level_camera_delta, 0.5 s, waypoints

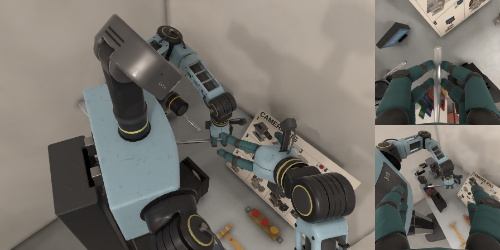R 140 526 365, -27 54 80, 96 22 18, 112, tips 19 -66 131, 19 66 131, -19 66 131, -19 -66 131. L 114 896 645, 2 99 13, 7 13 -99, 8, tips 18 12 130, 19 -12 131, -19 -12 130, -19 12 130. Base. Camera 1113, 0 78 62, 100 0 0

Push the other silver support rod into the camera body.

R501501499500500500500 L460600540502575501492t500474484i500540469m500538472r500462473 B500500500
